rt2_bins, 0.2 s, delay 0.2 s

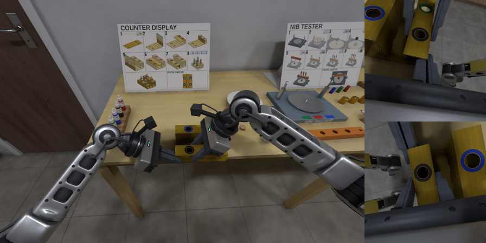R 387 -38 810, -2 51 -86, 100 3 0, 39. L 368 16 799, 3 -83 -56, -100 -4 0, 2. Base. Head 0 45. Camera 121 0 1206, 71 0 -70, 0 -100 0

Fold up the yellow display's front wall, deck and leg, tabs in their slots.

0 128 128 126 128 128 128 178 128 128 128 128 128 128 255 128 128 128 128 128
